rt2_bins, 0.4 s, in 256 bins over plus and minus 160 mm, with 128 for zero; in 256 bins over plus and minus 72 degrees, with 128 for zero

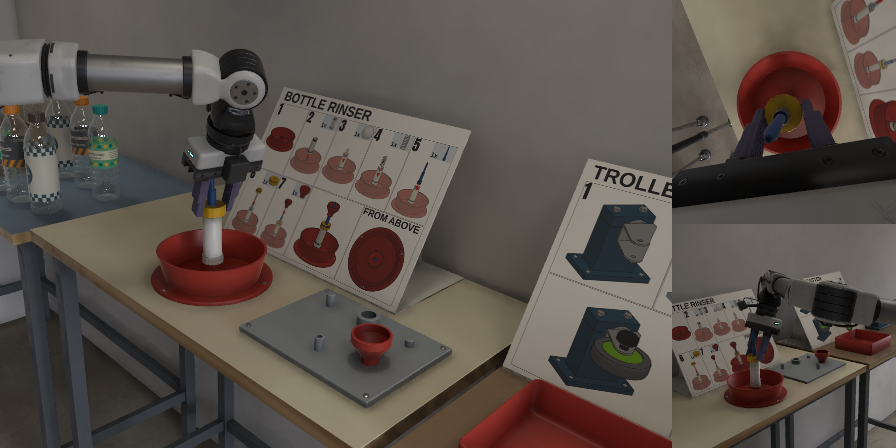R 637 392 929, -9 36 -93, 97 23 0, 41. Base. Camera 372 -564 1287, 42 83 -36, 90 -43 5

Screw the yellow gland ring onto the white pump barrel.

0 128 128 123 128 128 128 186 128 128 128
